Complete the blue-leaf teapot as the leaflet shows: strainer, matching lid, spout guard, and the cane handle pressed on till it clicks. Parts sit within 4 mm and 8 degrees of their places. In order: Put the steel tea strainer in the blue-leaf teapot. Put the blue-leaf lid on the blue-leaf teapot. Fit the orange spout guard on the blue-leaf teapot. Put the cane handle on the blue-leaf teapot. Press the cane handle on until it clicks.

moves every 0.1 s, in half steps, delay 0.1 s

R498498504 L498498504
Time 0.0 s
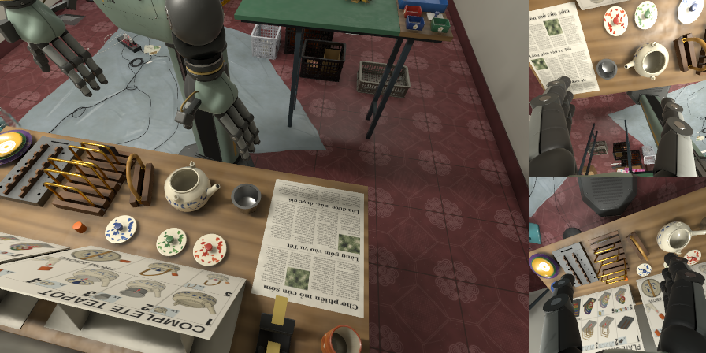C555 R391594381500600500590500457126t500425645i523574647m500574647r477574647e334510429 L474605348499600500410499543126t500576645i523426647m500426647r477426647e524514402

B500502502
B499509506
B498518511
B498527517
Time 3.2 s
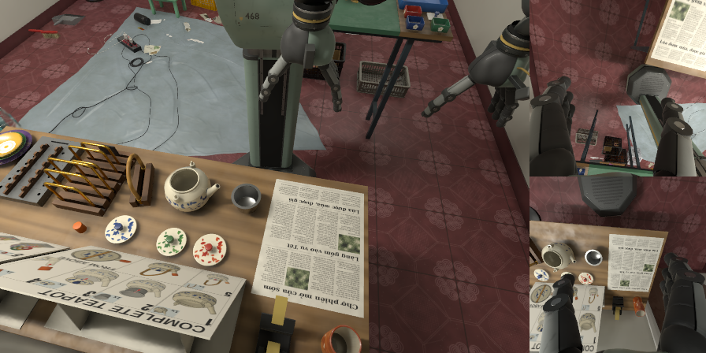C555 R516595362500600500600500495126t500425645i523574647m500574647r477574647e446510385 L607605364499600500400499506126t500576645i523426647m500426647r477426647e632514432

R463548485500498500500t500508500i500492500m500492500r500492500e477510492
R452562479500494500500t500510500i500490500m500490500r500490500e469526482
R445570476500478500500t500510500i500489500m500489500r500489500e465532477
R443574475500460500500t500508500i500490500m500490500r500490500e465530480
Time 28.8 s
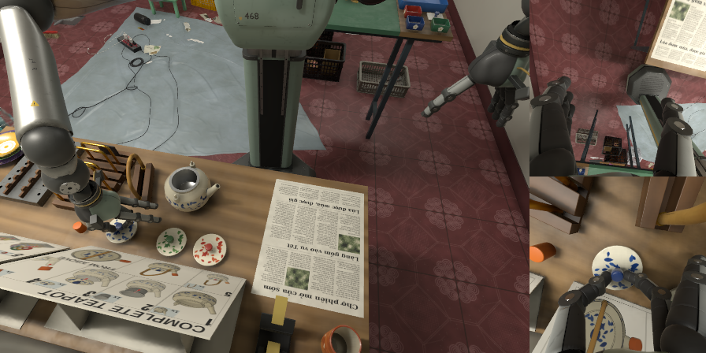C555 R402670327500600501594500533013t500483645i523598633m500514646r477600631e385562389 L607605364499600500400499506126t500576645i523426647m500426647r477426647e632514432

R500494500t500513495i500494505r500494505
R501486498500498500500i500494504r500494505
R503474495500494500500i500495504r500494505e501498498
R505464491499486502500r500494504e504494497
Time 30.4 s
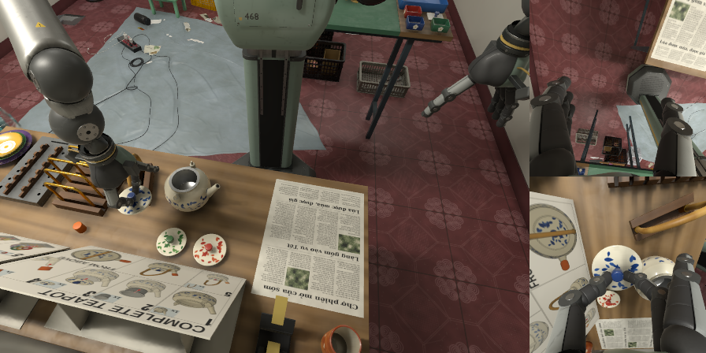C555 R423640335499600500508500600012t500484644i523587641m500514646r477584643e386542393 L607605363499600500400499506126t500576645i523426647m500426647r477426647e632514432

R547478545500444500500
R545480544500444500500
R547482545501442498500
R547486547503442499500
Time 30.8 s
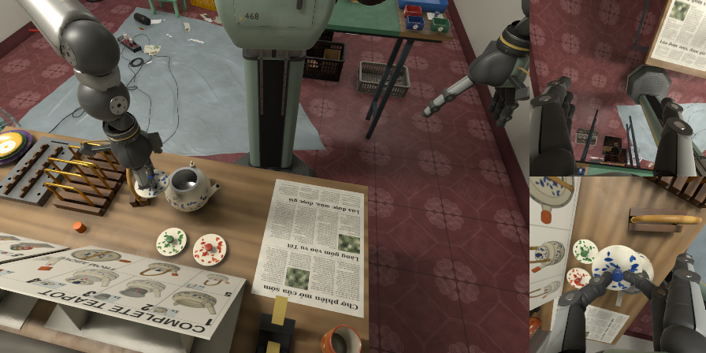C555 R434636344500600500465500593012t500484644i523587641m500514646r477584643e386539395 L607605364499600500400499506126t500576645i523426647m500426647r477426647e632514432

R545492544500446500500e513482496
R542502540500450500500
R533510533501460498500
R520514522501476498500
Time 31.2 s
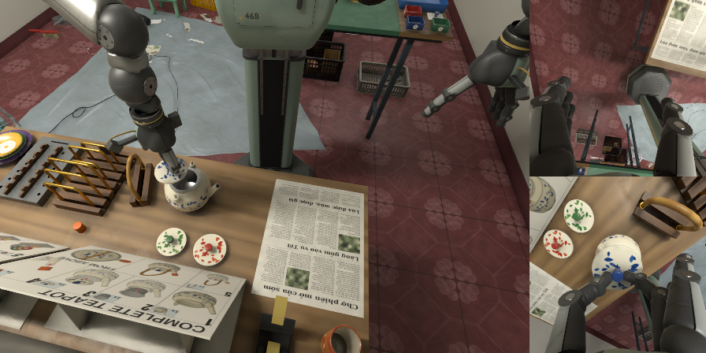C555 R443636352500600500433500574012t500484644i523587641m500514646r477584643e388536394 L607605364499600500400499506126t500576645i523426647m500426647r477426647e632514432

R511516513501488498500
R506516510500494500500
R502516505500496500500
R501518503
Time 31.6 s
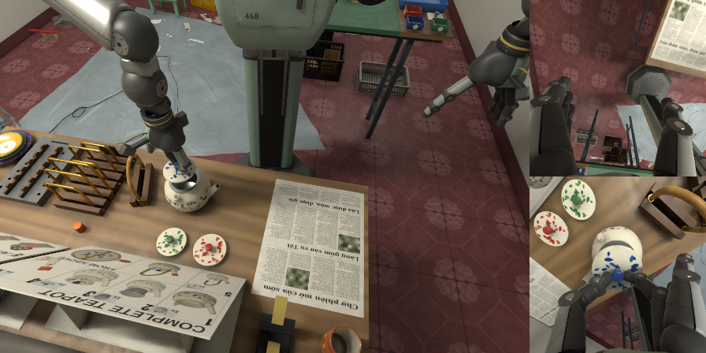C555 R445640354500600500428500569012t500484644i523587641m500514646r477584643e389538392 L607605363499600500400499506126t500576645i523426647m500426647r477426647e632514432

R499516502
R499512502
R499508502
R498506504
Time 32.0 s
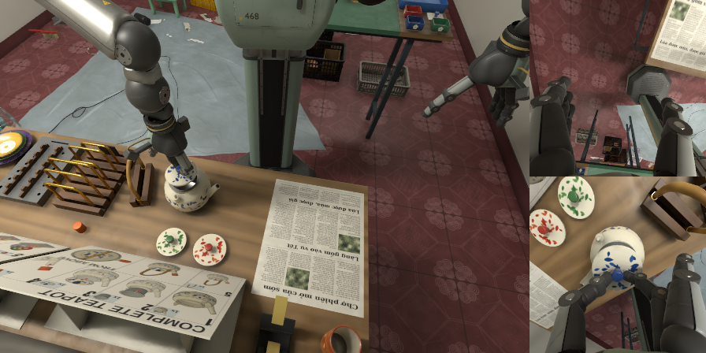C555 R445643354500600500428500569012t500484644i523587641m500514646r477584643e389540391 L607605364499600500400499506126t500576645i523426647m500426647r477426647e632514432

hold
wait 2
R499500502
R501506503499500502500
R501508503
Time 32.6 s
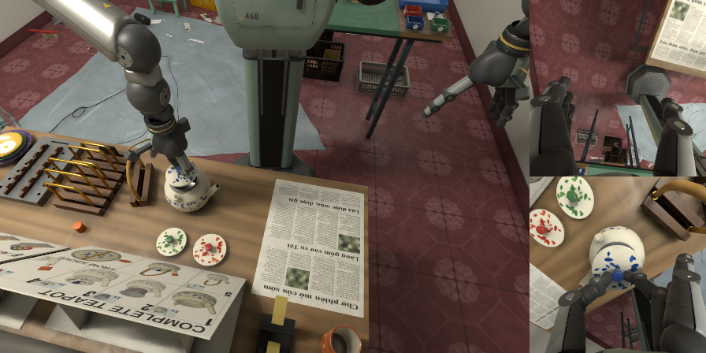C555 R445644354500600500428500569012t500484644i523587641m500514646r477584643e389540391 L607605364499600500400499506126t500576645i523426647m500426647r477426647e632514432

R501510503
R499510502499500502500
R498508504
R499508502
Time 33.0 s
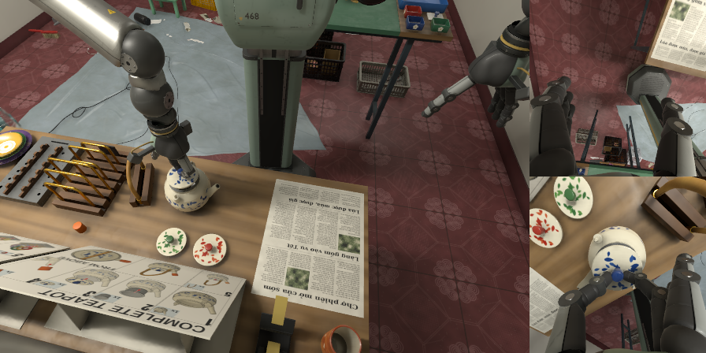C555 R445646354498600500428499569012t500484644i523587641m500514646r477584643e390541390 L607605364499600500400499506126t500576645i523426647m500426647r477426647e632514432

R499510502
R499510502
R501508503
R501506503
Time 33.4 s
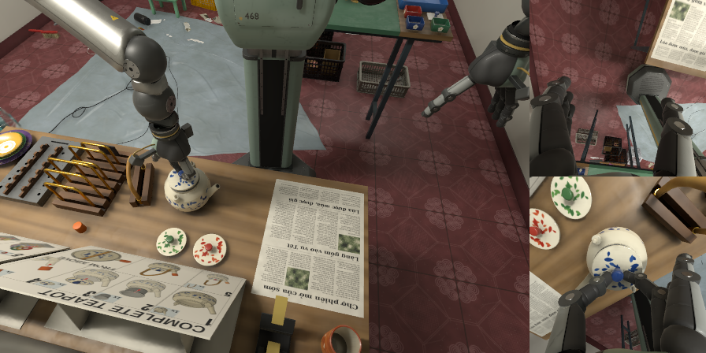C555 R445649354498600500428499569012t500484644i523587641m500514646r477584643e390543389 L607605364499600500400499506126t500576645i523426647m500426647r477426647e632514432

R499506502
hold
hold
hold
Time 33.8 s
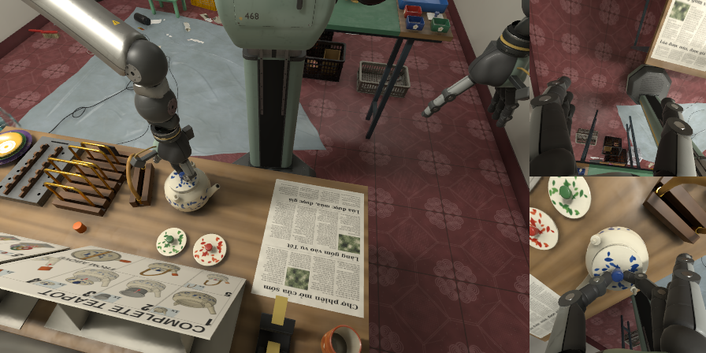C555 R445650354498600499428499569013t500483645i523587641m500514646r477584643e391543388 L607605364499600500400499506126t500576645i523426647m500426647r477426647e632514432

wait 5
Rt500507498m500489496r500503498
Rt500501500i500501500m500499500r500501500
Rt500499500m500501500
hold
Rt500499500m500500499
R499498502t500499500i500499501m500501500r500499501
R499492502t500495500i500502499m500505500r500503498
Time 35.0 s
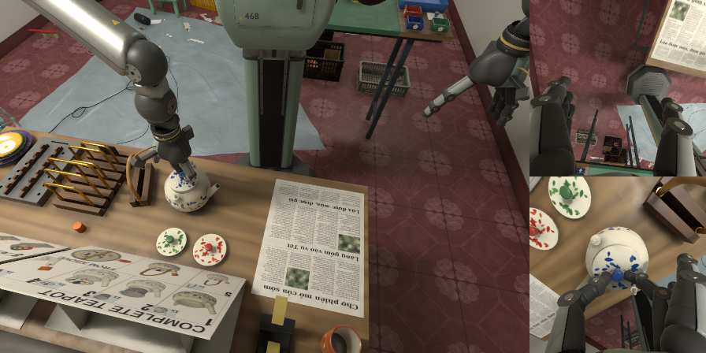C555 R445649354498600499428499569017t500482645i523588641m500516646r477585643e391543388 L607605364499600500400499506126t500576645i523426647m500426647r477426647e632514432

R499484502t500490500i500508494m500510500r500510493
R499474502t500490500i500511492m500510500r500511492
R497470501500498500500t500493500m500507500r500510493
R491470495500496500500i500506495r500513490
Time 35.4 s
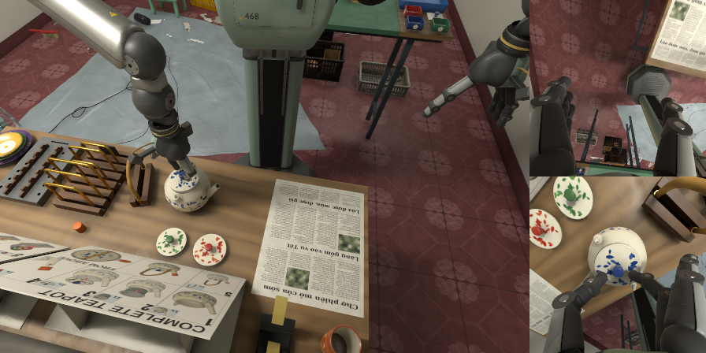C555 R445645354498600499428499569035t500473645i523595636m500526646r477590639e390541390 L607605364499600500400499506126t500576645i523426647m500426647r477426647e632514432

R482472486500494500500i500504496m500501500
R465472468500488500500i500504497r500508493
R447472450500482500500r500504496
R430474436503476499500i500504497r500503497
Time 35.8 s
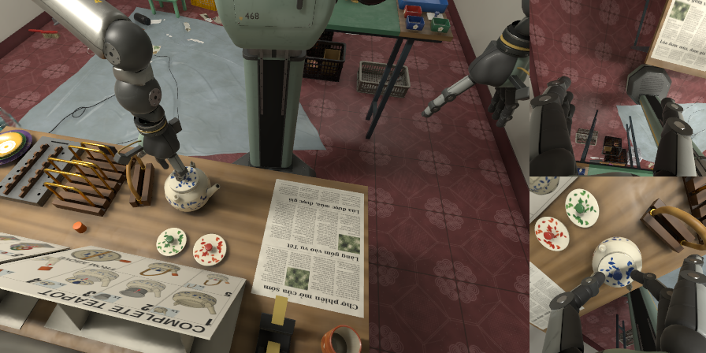C555 R438639347498600499422499562037t500472645i523597634m500527646r477598633e388539393 L607605364499600500400499506126t500576645i523426647m500426647r477426647e632514432

R414478430503472499500i500504497
R406478433500472500500i500504496r500504496e499490506
R400478441498472499500e499490506
R396478453498470499500i500504496r500504496e496494507
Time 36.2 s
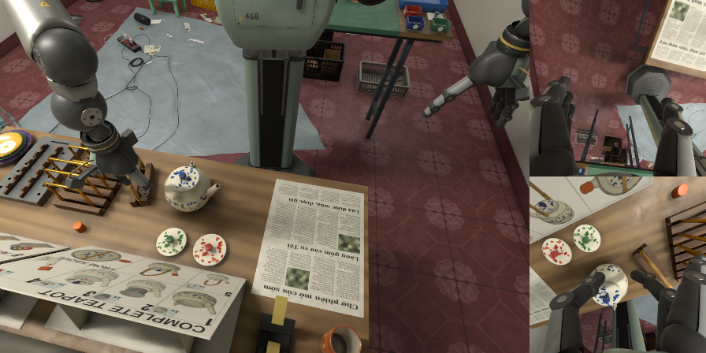C555 R415634331500600500409500542037t500472645i523599633m500527646r477598633e387537395 L607605363499600500400499506126t500576645i523426647m500426647r477426647e632514432

R394480465500470500500i500502498r500504496e496494507
R389480478499472502500r500504496
R387486491499474502500
R396500500500478500500e481522510
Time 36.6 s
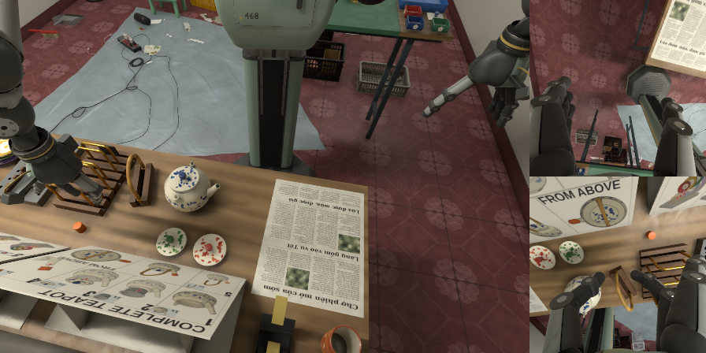C555 R394631327500600500403500525037t500472645i523598633m500527646r477597634e385536398 L607605363499600500400499506126t500576645i523426647m500426647r477426647e632514432

R410518505500486500500i500502498
R427544505i500505496
R444564504499498502500r500504496e488548494
R462576503
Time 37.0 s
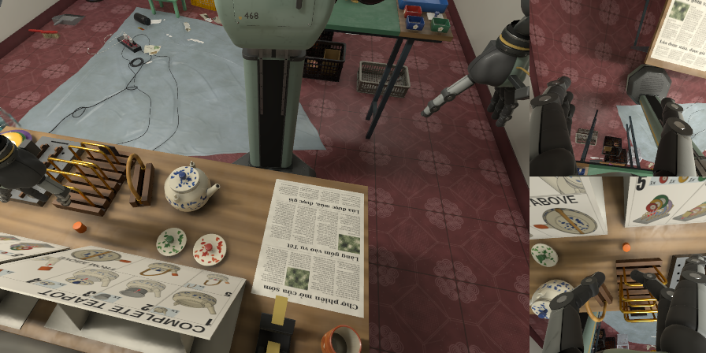C555 R377640328500600500402500519037t500472645i523599632m500527646r477597634e381544398 L606605364499600500400499506126t500576645i523426647m500426647r477426647e632514432

R476578503
R490568502i500502498e497546489
R496558503e496548491
R498544504r500504497e499534493
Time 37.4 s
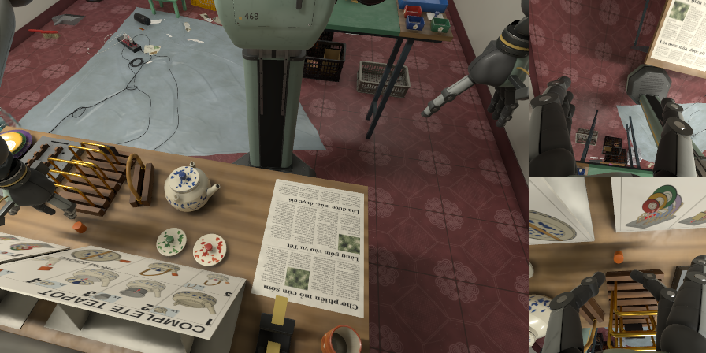C555 R374655328500600500402499519037t500472645i523601631m500527646r477597634e380555396 L606605363499600500400499506126t500576645i523426647m500426647r477426647e632514432

R499532502i500503498e505518491
R502520501e504514493
R501510503i500502498r500504496e503512495
R501506503e502510496
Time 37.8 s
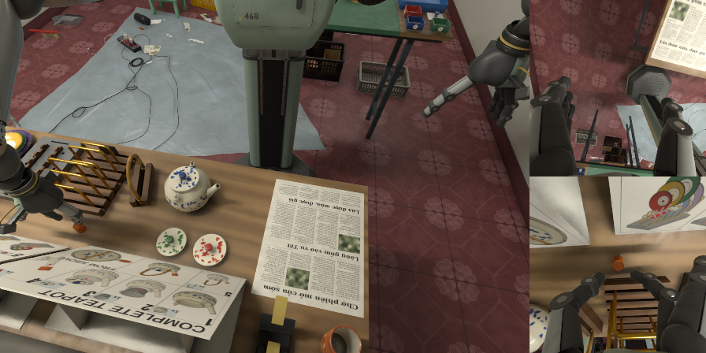C555 R374661328499600500402499519037t500472645i523602629m500527646r477600632e380558395 L606605364499600500400499506126t500576645i523426647m500426647r477426647e632514432

R501504503r500504497e502510496
Re502506496
hold
hold
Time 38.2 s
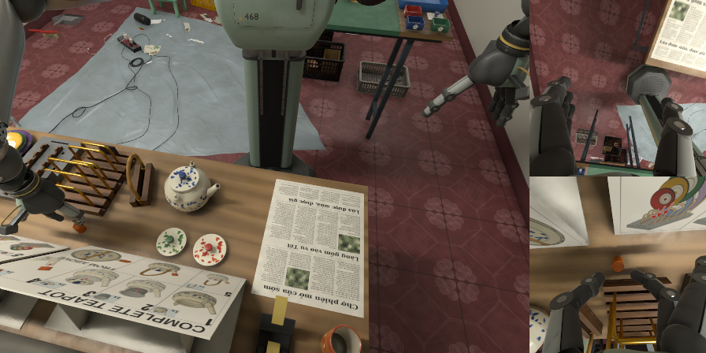C555 R374661328499600500402499519037t500472645i523603629m500527646r477602629e380559396 L606605364499600500400499506126t500576645i523426647m500426647r477426647e632514432

R501508503
R500518504499500497500
R497530505
R498536504
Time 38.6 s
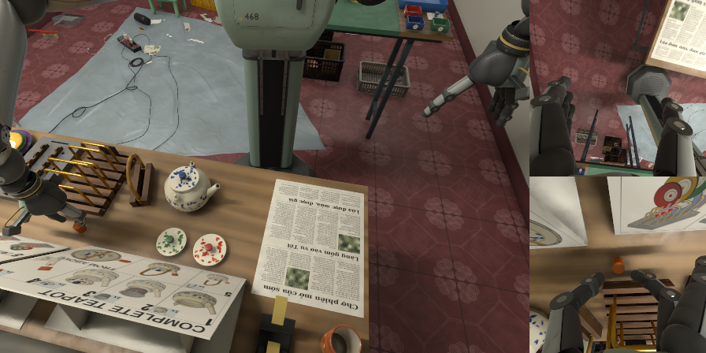C555 R373667328501600500402501519037t500472645i523603629m500527646r477603629e380561395 L606605364499600500400499506126t500576645i523426647m500426647r477426647e632514432

R501532503
R501522503
R501514503
R501508503
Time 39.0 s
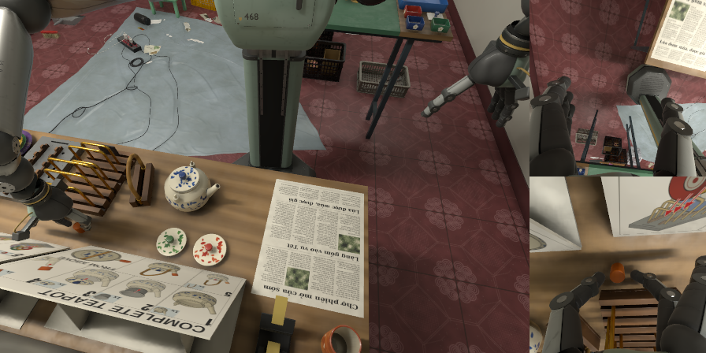C555 R373671328501600500402501519037t500472645i523603629m500527646r477603629e380564394 L606605363499600500400499506126t500576645i523426647m500426647r477426647e632514432

hold
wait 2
Rt500504500m500497500
Rt500505500m500495500
Rt500505500
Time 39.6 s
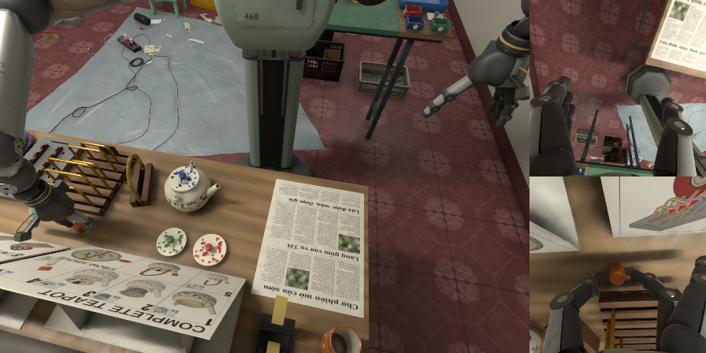C555 R373672328501600500402501519033t500474645i523603629m500525646r477603629e380564394 L606605364499600500400499506126t500576645i523426647m500426647r477426647e632514432

Rt500505500m500495500
Rt500505500m500495500
Rt500505500m500495500
Rt500505500m500495500
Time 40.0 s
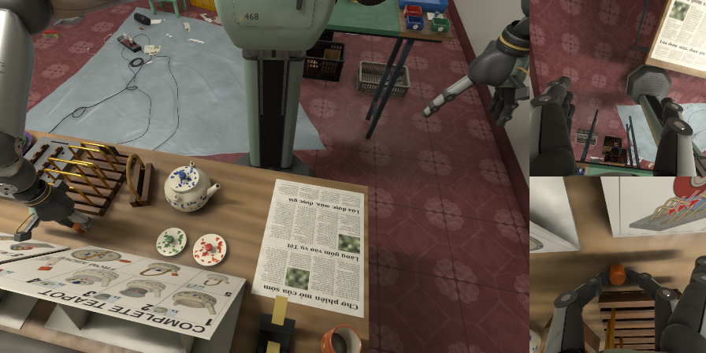C555 R373672328501600500402501519022t500479645i523603629m500519647r477603629e380564394 L606605364499600500400499506126t500576645i523426647m500426647r477426647e632514432

Rt500505500m500495500
Rt500505498i500498501m500492497r500498502
Rt500510496i500494505m500484493r500494505
Rt500514494i500494505m500477490
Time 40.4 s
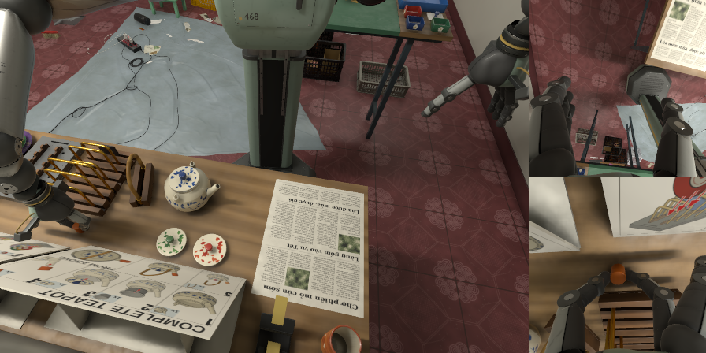C555 R373672328501600500402501519018t500481645i523601631m500517646r477602630e380564394 L606605364499600500400499506126t500576645i523426647m500426647r477426647e632514432

Ri500494505m500479490r500494505
R502494501t500515494i500494505m500478490r500494505
R506486501500498500500i500493505r500494505
R512474499i500493504m500478491r500493505
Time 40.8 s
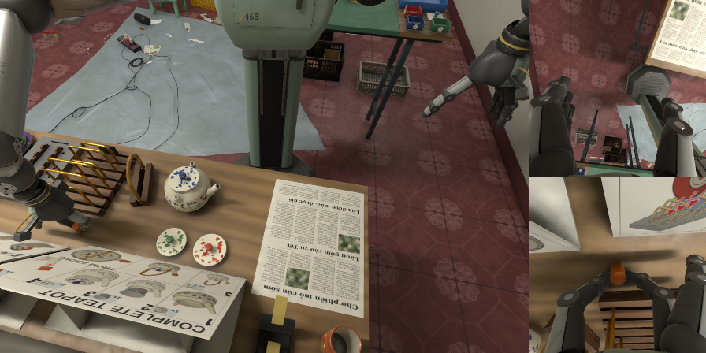C555 R374670328501600500402501518017t500482645i523592637m500516646r477594637e380564394 L606605364499600500400499506126t500576645i523426647m500426647r477426647e632514432

R516460499i500493504r500493505
R526448498i500493504r500496503
R541434494i500493504r500496502
R557432489i500493504r500499501
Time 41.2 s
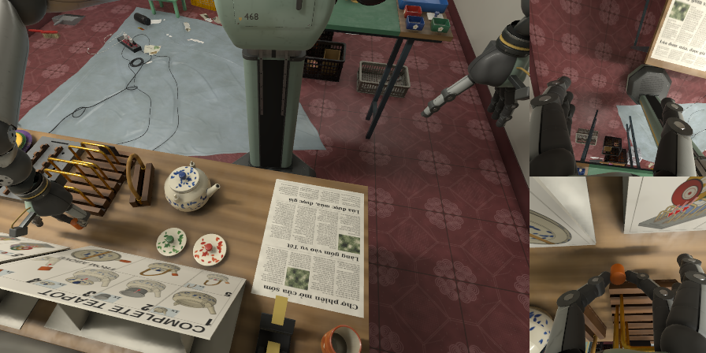C555 R380660327501600500402501518017t500482645i523585641m500517646r477588640e380558396 L606605364499600500400499506126t500576645i523426647m500426647r477426647e632514432

R573442486i500493503
R588462483i500495503r500498501
R601482480r500499500
R608496484502502501500
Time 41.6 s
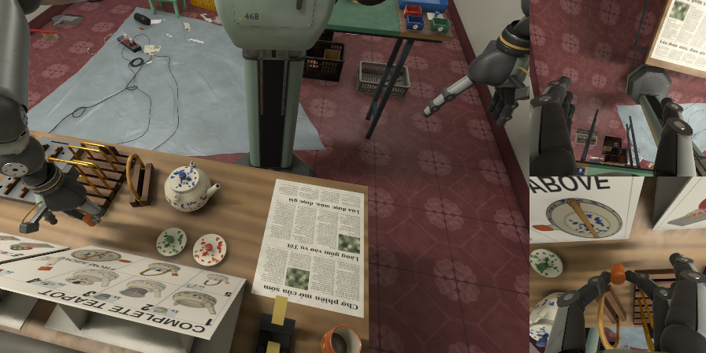C555 R401651322500600500402500518017t500482645i523579645m500517646r477586642e384554391 L606605364499600500400499506126t500576645i523426647m500426647r477426647e632514432

R615498488502504501500r500498501
R614492498501510507500r500495502
R610484510502522517500e565476453
R601478523502532522500e581462450
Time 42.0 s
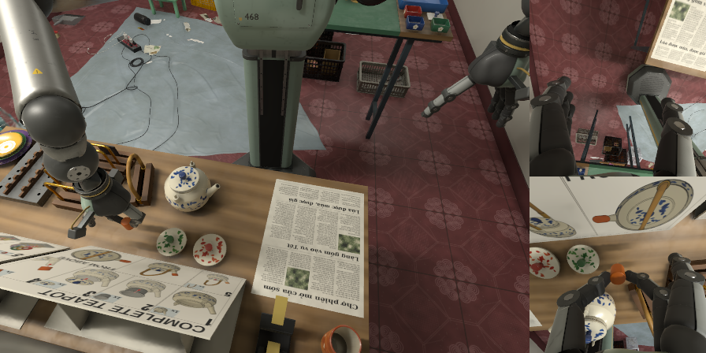C555 R425649322492600502405491530017t500482645i523578645m500517646r477581643e395552382 L606605363499600500400499506126t500576645i523426647m500426647r477426647e632514432

R597472535502536526500r500496502e588452456
R590474545501536528500e603446459
R591478545499536529500e619444463
R591484545497538528500e634450468
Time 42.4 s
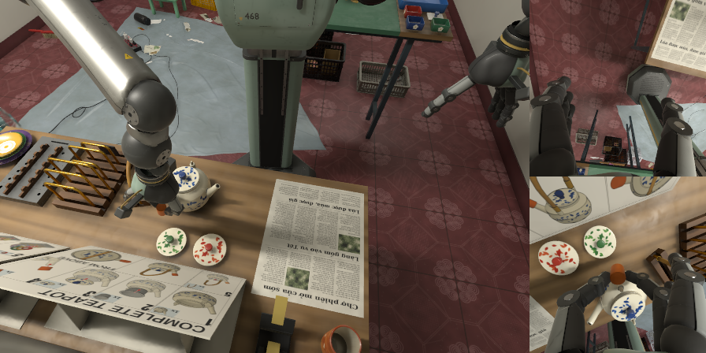C555 R445644331472596507420473553017t500482645i523578645m500517646r477578645e417540373 L607605364499600500400499506126t500576645i523426647m500426647r477426647e632514432

R593488546494536529500e645462477
R593490546493536530500e653472488
R592492548491536529500e656488496
R589494546490532528500e648500505
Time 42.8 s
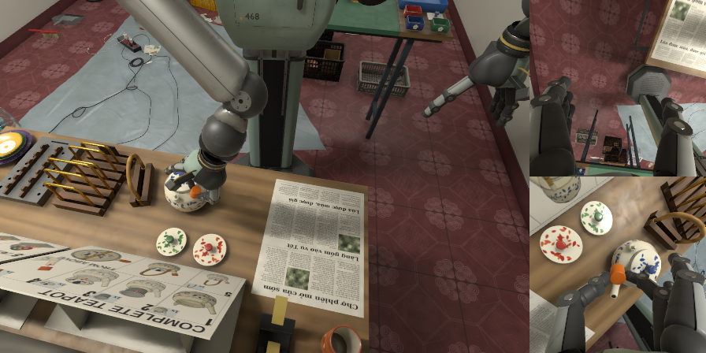C555 R465642341454588511444462574017t500482645i523578645m500517646r477578645e449534370 L607605363499600500400499506126t500576645i523426647m500426647r477426647e632514432

R583496544491528527500e643508516
R568502538492522520500e612518515
R544506528494512511500e565520509
R518510518498504504500
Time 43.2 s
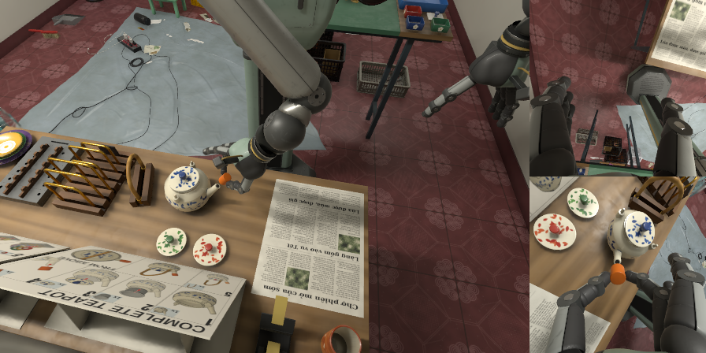C555 R478643347445582513459459582017t500482645i523578645m500517646r477578645e472536373 L607605364499600500400499506126t500576645i523426647m500426647r477426647e632514432

R502512510500502500500
R494512508
R493510505500500500500
R493510505
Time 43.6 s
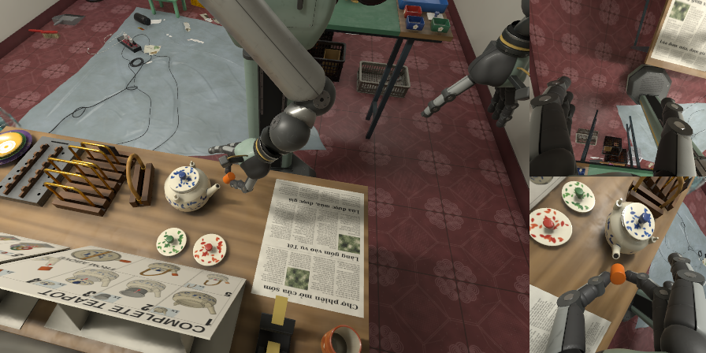C555 R478645349445582514460459582017t500482645i523578645m500517646r477578645e472538372 L607605363499600500400499506126t500576645i523426647m500426647r477426647e632514432

R494508503
R492504503
R495502502
R496502503
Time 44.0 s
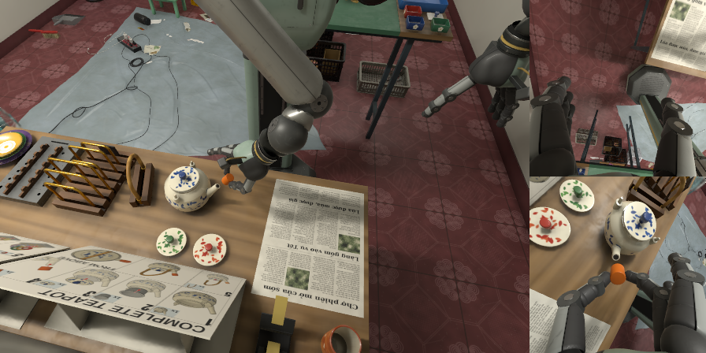C555 R477647349444582514460459582017t500482645i523578645m500517646r477578645e471539372 L607605364499600500400499506126t500576645i523426647m500426647r477426647e632514432

hold
hold
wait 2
R496498503
R495498502
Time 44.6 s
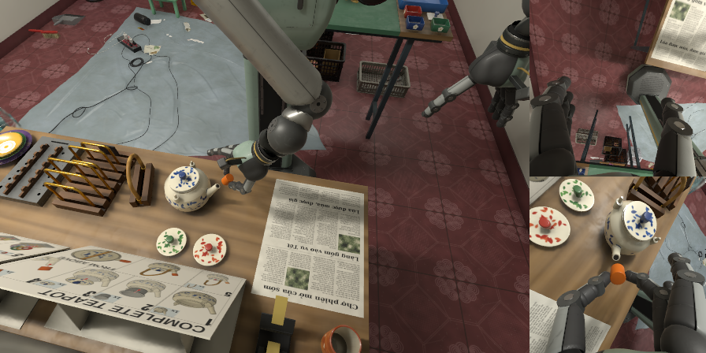C555 R477647349444582514460459582017t500482645i523578645m500517646r477578645e471539372 L607605364499600500400499506126t500576645i523426647m500426647r477426647e632514432

hold
hold
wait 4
R495500502
R491502500
